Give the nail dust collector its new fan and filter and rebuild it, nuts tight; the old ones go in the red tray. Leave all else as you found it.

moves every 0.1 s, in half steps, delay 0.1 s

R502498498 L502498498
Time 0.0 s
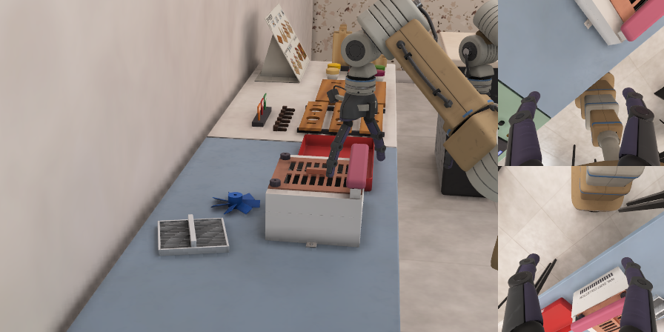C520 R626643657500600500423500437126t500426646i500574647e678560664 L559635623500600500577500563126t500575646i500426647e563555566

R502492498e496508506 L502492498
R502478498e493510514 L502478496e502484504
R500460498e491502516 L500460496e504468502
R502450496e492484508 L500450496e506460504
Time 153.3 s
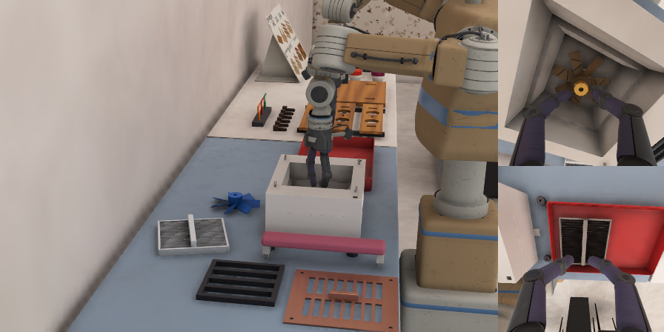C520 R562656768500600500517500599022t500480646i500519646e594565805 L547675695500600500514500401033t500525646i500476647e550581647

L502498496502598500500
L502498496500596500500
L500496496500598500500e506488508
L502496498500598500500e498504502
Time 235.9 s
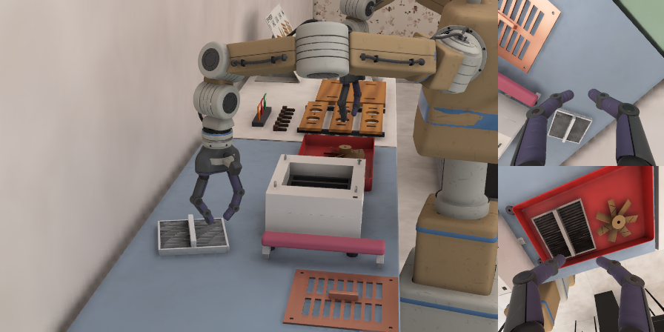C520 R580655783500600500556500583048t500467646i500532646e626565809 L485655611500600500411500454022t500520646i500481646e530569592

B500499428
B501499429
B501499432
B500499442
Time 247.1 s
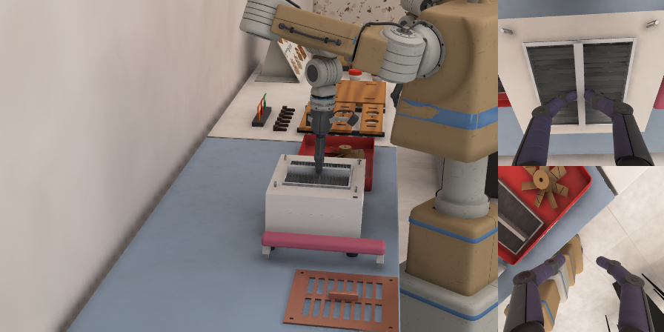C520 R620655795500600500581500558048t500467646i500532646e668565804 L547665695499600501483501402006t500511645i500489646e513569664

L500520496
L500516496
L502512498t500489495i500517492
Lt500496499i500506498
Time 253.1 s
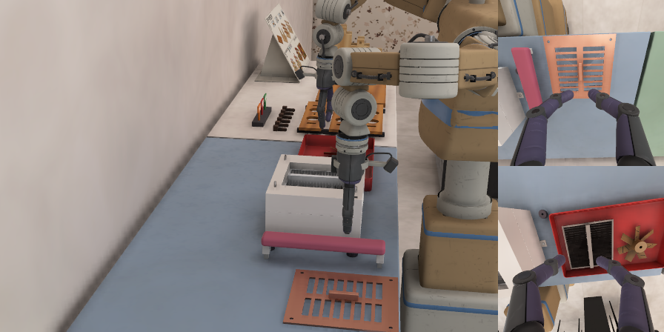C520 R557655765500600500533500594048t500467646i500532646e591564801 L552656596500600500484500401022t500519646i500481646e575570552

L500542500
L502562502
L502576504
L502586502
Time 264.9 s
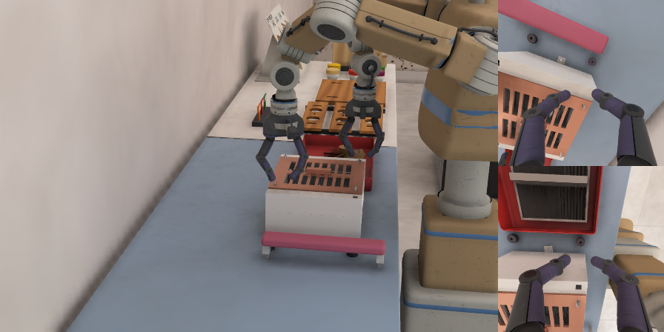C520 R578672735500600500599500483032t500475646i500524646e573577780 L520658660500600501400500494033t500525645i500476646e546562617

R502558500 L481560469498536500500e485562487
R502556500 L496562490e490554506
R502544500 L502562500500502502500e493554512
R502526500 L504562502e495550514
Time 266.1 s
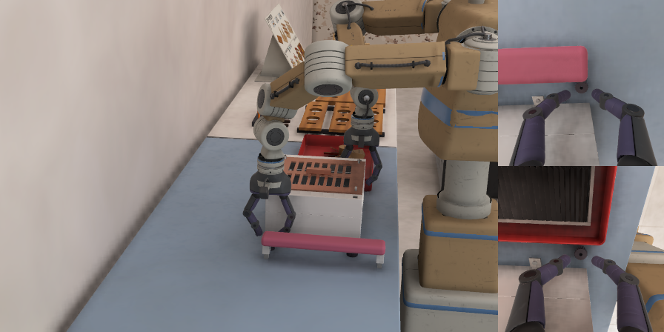C520 R578688735500600500599500483033t500475646i500525647e573588779 L516688654500600500401500517033t500525645i500476646e543585618

hold
hold
L502498500
L502496502
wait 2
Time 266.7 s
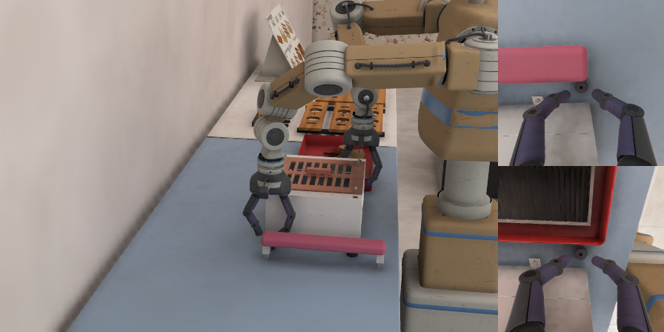C520 R578688735500600500599500483033t500475646i500525647e573588779 L516688654500600500401500517033t500525645i500476646e543585619

hold
R502504498 L502504498
R502512496 L502512500
R502520496 L502520500
R500524498 L502524500
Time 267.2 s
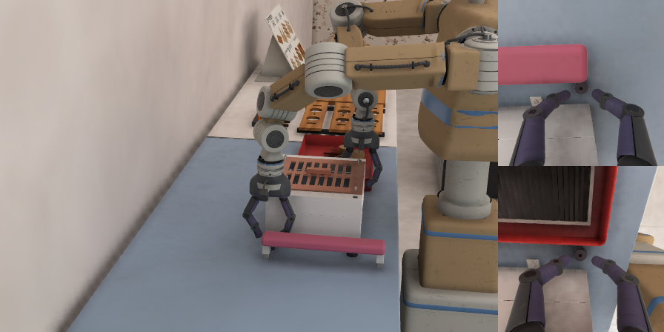C520 R578691735500600500599500483033t500475646i500525647e573591778 L516691654500600500401500517033t500525645i500476646e544587620

R500520498 L504520500
R502512498 L502512500
R502506500 L502506498e502518502
R502504500t500505500i500495500 L502502498t500495500i500505500e502518500
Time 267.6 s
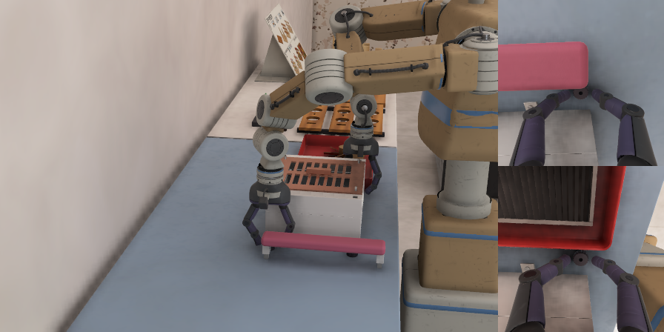C520 R578694734500600500599500483033t500475646i500525647e573594778 L516694655500600500401500517033t500525645i500476646e544591620

L504500498t500491500
R502500498t500505500i500495500 L504500500t500496500
Rt500505500i500495500 Lt500496500i500505500
Rt500504499i500493498 Lt500501500i500502500
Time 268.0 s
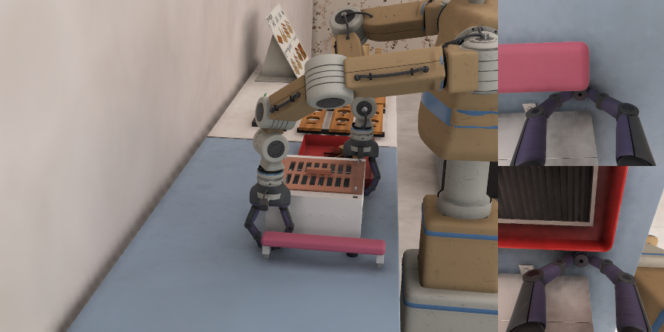C520 R578695734500600500599500483022t500481646i500520647e574594778 L516695655500600500401500517022t500519646i500480646e544592620

Rt500519492i500471487 Lt500484494i500524490
Rt500531482i500455471 Lt500469483i500543472
R502496500t500532482i500456471 L502496498t500462476i500550461
R502488500t500529484i500460475 L502488498t500465478i500546465
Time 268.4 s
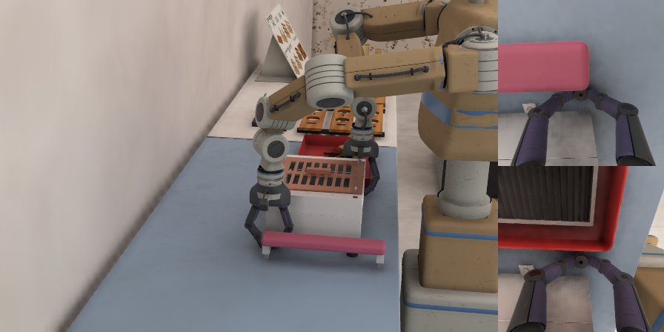C520 R578695734500600500599500483016t500484645i500517646e574594778 L516695655500600500401500517016t500516645i500484645e544592620

R502476500t500522490i500467483 L502476498t500466480i500546468
R502462500t500516494i500475489 L502462498t500467481
R502452498t500512496i500481493 L502450498i500546468
R502440498t500512496 L504438500t500468481
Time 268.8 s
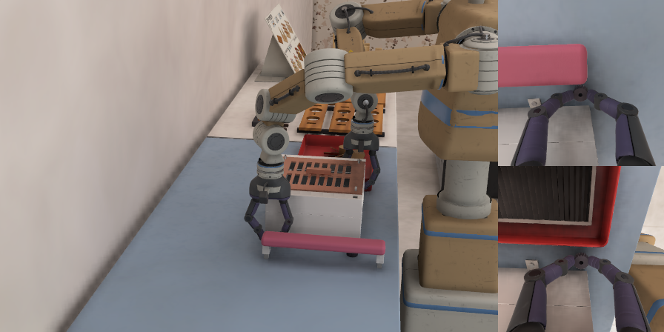C520 R578688734500600500599500483018t500483645i500517646e573589779 L516688655500600500401500517016t500516644i500483645e543587618

R502432500i500482493 L504432498
R502428500t500513495i500481492 L502428498
R502428498t500515494i500478491e504436502 L502428500
R502428498t500517493i500476489 L502428500
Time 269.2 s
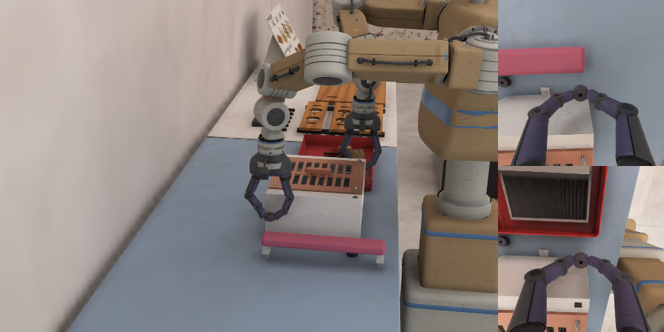C520 R578673734500600500599500483018t500483646i500517646e573577780 L516673655500600500401500517016t500516644i500483645e543577615

R502430498500494500500t500518492i500474487 L504430498500494500500
R500444496500462500500t500520491i500471486 L504442502500462498500
R500456494500424498500t500521490i500469484 L504454506500428498500e504482510
R500468490500404498500 L506468510498410498500e503486516
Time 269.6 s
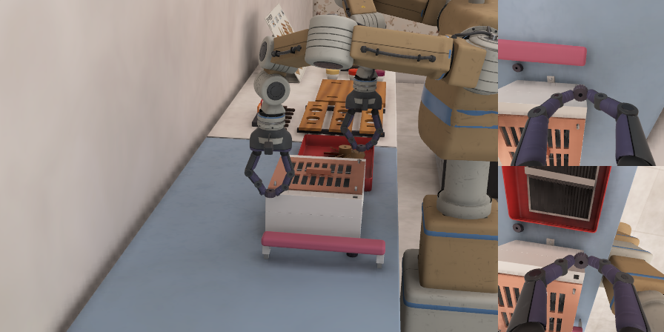C520 R578661734500600500599500512017t500483646i500517646e575566780 L516661655500600500401500490016t500516644i500483645e544570613

R499474484500396500500i500470485 L505474514500402500500e503488520
R497482480500394500500 L505482520500400500500e503490522
R497486476500394500500 L507486522500400500500e503494526
R497492474500396500500t500521490i500469484 L507492524500400500500e503498526
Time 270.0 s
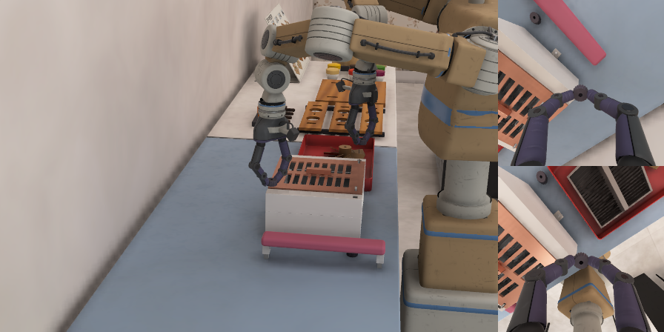C520 R577657730500600500561500579017t500483645i500517646e575563776 L517657659500600500434500425016t500516644i500483645e545568617

R497496474500398500500 L507496524500402500500e503504528
R497498474500394500500 L507498526500400500500e505500530
R497498474498394502500 L509498526500400500500e505502530
R497498474498396502500 L507498524500400500500e503508526
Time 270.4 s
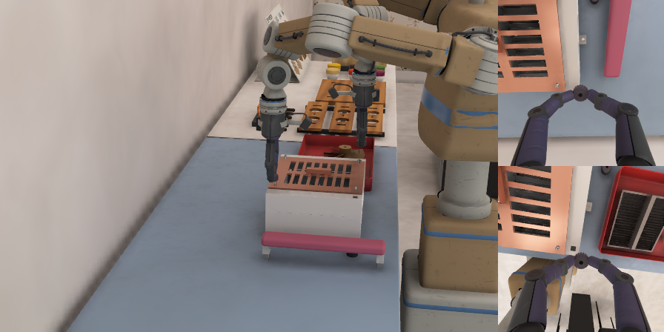C520 R576657724500600500486500599017t500483645i500517646e573562771 L518657665500600500503500400016t500516644i500483645e545567623

R497500474500396500500 L507500524500400500500e503510526
R497502474500396500500 L507502524500402500500e505508528
R497506474500396500500 L507504524502400500500e505508526
R497506478500404500500 L507506522502408502500e505510526
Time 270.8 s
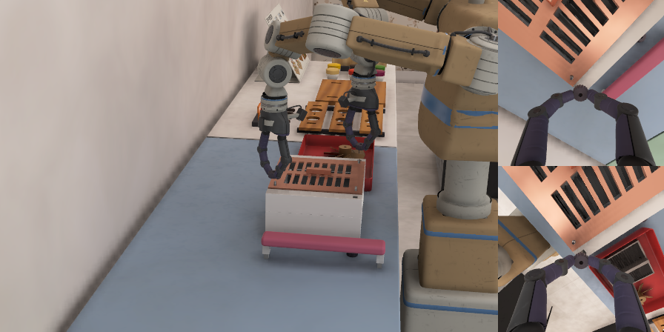C520 R575658718500600500420500561017t500483645i500517646e571562764 L519658671500600500571500429016t500516644i500483645e546569628

R499508478498414500500 L507508520500420500500
R499508480498438502500 L507508518500446500500
R499506484500464502500 L505506514500470502500
R500502490500484500500t500519491i500472486 L506502508500486502500
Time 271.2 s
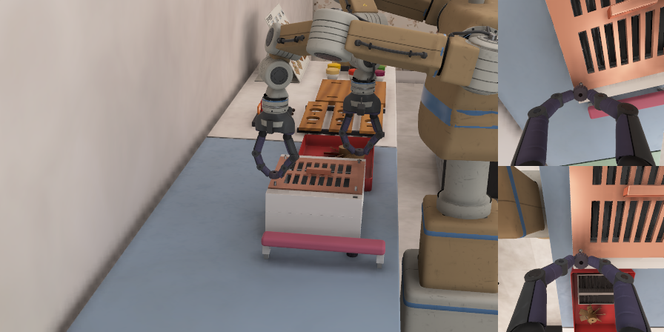C520 R574660714500600500401500517017t500483645i500517646e570562760 L519660675500600500594500466016t500516644i500483645e547572632

Rt500513495i500481492 L504500502
Rt500509497i500485495
Ri500485494
Rt500510496
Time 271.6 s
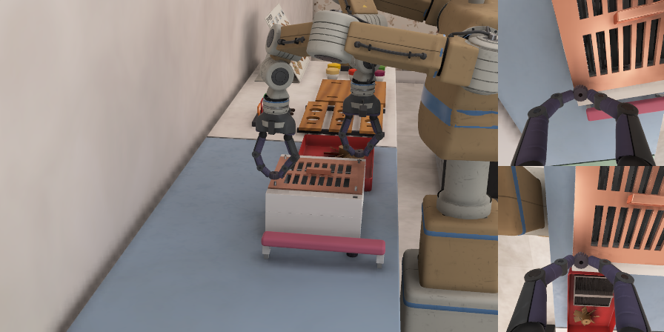C520 R574660714500600500401500515018t500483646i500517646e570563759 L519660676500600500595500468016t500516644i500483645e547573632

hold
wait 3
R502500500
hold
hold
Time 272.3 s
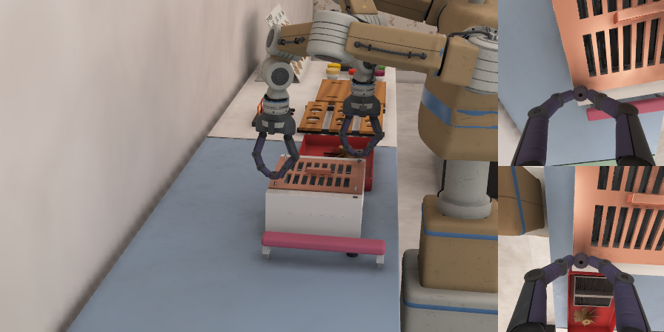C520 R574660714500600500401500515018t500483646i500517646e570563760 L519660676500600500595500468016t500516644i500483645e547573632

hold
R504498498500490500500 L504498498500488500500
R504500498500482500500 L504500498500474500500
R504502496500480500500 L504502498500470500500
R502504496500480500500 L506504498500472500500
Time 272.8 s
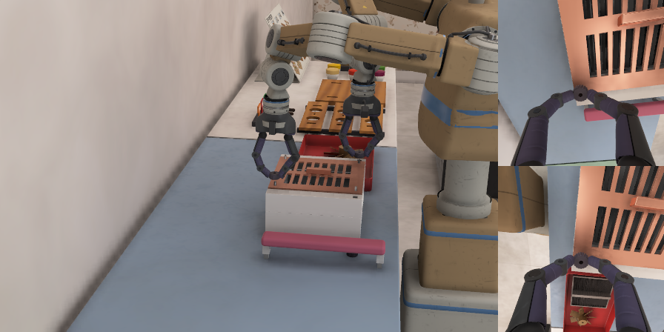C520 R574661714500600500400500506018t500483646i500517646e570563759 L519660676500600500598500479016t500516644i500483645e547574632

R502506498 L506506498500484500500
R502506498 L504506498500496500500
R502508498 L502506500
R502506500 L502506500
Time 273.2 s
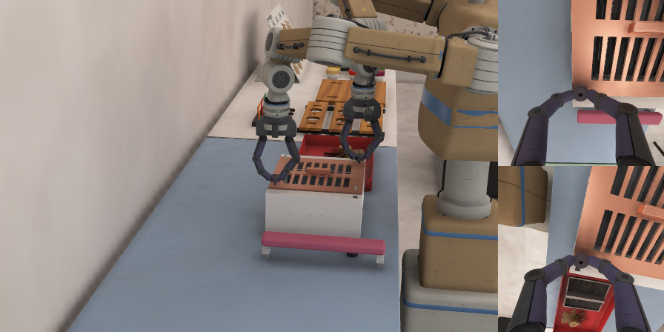C520 R574662713500600500400500499018t500483646i500517646e569565758 L520662675500600500599500489016t500516644i500483645e546576632

R502502500 L504504498
hold
R504498500
hold
